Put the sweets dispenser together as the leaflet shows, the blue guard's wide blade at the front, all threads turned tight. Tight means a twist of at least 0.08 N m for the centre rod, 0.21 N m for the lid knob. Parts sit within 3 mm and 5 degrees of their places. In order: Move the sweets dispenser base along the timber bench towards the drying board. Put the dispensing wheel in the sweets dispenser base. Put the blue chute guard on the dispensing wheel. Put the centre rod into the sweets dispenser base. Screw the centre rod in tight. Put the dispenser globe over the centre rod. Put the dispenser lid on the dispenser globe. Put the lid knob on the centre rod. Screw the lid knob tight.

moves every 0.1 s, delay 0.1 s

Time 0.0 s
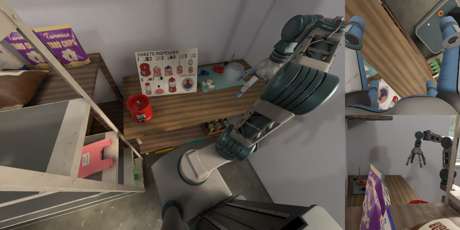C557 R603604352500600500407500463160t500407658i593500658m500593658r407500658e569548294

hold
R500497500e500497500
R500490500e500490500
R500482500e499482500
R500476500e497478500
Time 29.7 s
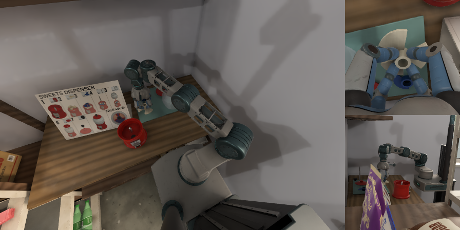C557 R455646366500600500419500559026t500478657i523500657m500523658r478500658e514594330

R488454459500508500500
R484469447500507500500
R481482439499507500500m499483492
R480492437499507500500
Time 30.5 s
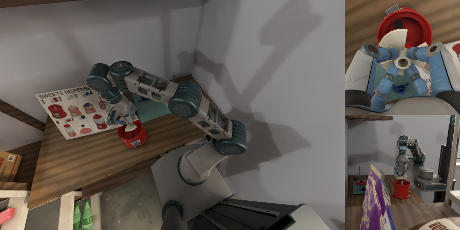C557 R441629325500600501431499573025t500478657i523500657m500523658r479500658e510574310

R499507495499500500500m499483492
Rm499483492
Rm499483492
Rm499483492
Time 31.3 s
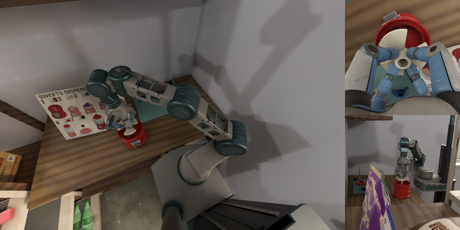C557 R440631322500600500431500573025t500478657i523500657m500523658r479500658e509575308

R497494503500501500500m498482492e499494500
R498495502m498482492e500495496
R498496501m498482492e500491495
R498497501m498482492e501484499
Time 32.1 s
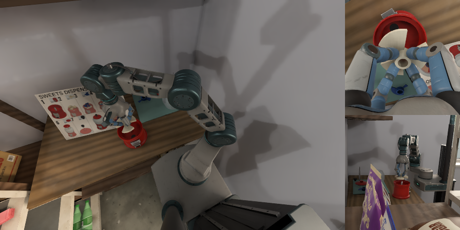C557 R438628324500600500432500573025t500478657i523500657m500523658r479500658e509564311

Rm498482492e499478509
R500501499m498482492e499483506
R501502498m498482492e499485504
R502504498500501500500t500510496m498482491e499486503
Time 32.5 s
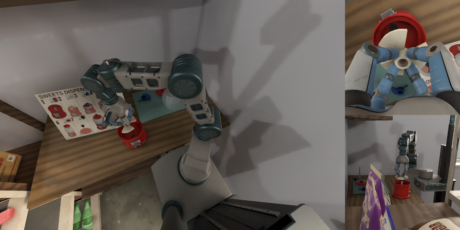C557 R438629324500600500433500574025t500478657i523500657m500523658r479500658e509555314

R503505498m498482491e500490502
R504506497m498482491e500493500
R504505497i486500494m498482492
R503504498m497482492
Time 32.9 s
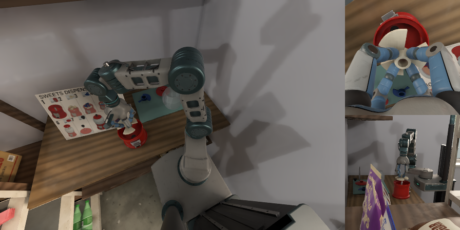C557 R439632323500600500433500575025t500478658i523500657m500522658r479500658e510551315

R502503499m497482491
Rm497482491
R501500500m497482491
Rm497482491
R500500500m497482491
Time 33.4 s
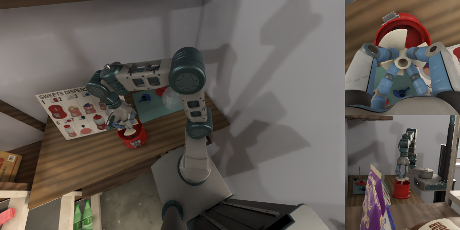C557 R440633323500600500433500575025t500478658i523500657m500522658r479500658e510551315

Rm497482491
R500502500m497482491
R500505500500499500500m497482492
R500509500m497482492
R500512500m497482491
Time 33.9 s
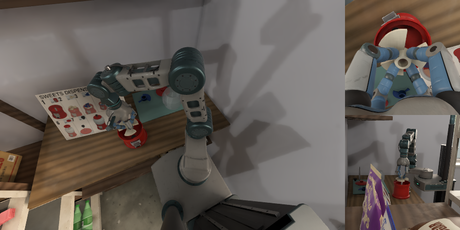C557 R440634323500600500433500574025t500478658i523500657m500522658r479500658e510551315

R500514500m497482491
R500515500m497482491
R500516500m497482491
R500515500i487499494m497482491
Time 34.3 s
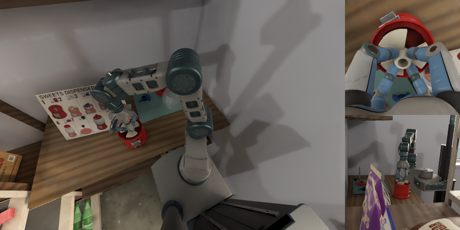C557 R440641323500600500433500574025t500478658i523500657m500522658r479500658e508551315

R500514500m497482491
R500512500i487499494m497482491
R500510499i487499494m497482491r518499491
R500508500i487499494m497483491r518499491
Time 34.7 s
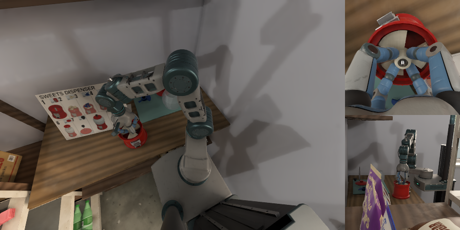C557 R440647323500600500433500574025t500478658i523500657m500522658r479500658e506552315

R500505500i487499494m497483491r518499491
Ri487499494m497483491r518499491
Ri487499494m497483492
Ri487499494m497483492
Ri487499494m497483492
Rt500505498i493500497m498491496r509500496
Rt500499500i499500500m500499500r501500500
Rt500498500i502500500m500502500r498500500
Rt500496500i504500500m500504500r496500500
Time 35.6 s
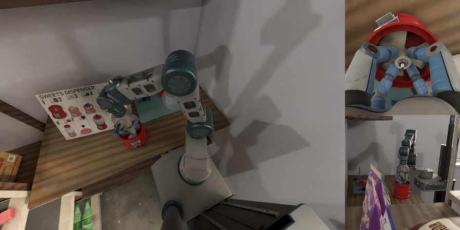C557 R440648323500600500433500574028t500477658i524500658m500524658r478500658e505553315

Rt500490499i510500499m500510499r488500499
Rt500483500i517500500m500517499r481500499
Rt500487500i512500500m500513499r486500499
Rm500508500r492500500
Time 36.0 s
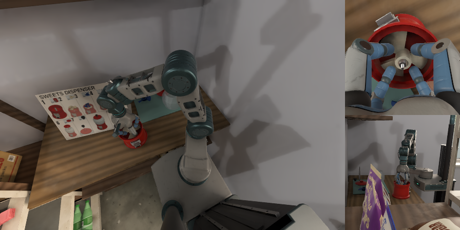C557 R440649322500600500433500574054t500463658i537500657m500536657r464500658e505553315

Rr498500500
hold
R500497500
R500491500
R500482500
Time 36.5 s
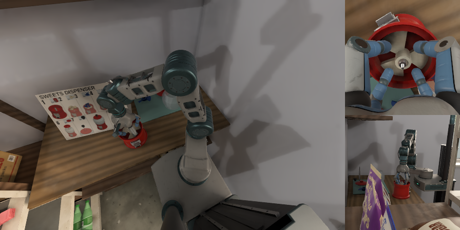C557 R440648322500600500433500574062t500459658i540500657m500541657r460500657e505553315

R500472500
R502470503
R506475509500499499500
R511483521500497499500
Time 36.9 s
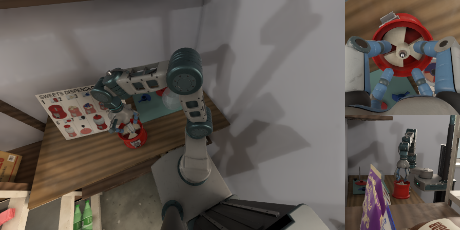C557 R440638323499600500433500574062t500459658i540500657m500541657r460500657e509551315

R517490536500495500500
R520498550500493500500
R519504558500492500500
R513510561501490500500
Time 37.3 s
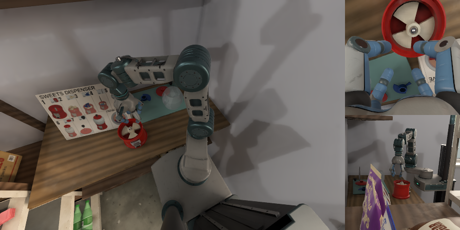C557 R447633337500600500428500569062t500459658i540500657m500541657r460500657e514550318

R508515561501489500500
R503519561501489500500
R497522561501489500500
R491524559501490500500e474524534
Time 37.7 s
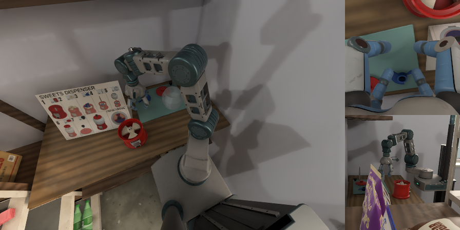C557 R452639363500600499418500557062t500459658i540500657m500541657r460500657e510554327

R487525558501491500500
R486525556501492500500
R485523553501493500500
R488519544501495500500
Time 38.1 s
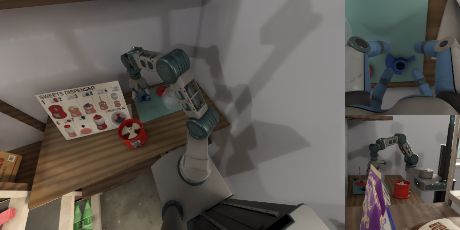C557 R448649388500600499411501545062t500459658i540500657m500541657r460500657e499565342

R493512533
R497506520
R498503508502500501500
hold
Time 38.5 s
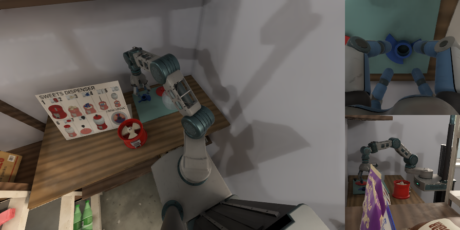C557 R446655403501600499409501541062t500459658i540500657m500541657r460500657e493574352

hold
hold
hold
hold
R499499500
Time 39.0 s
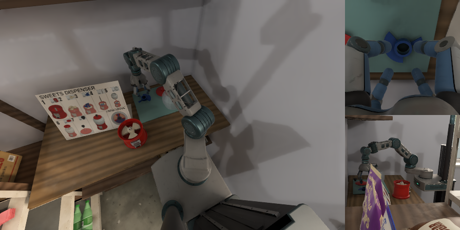C557 R445655404500600500409500541062t500459658i540500657m500541657r460500657e493574351

hold
hold
hold
R500510500
R499520500
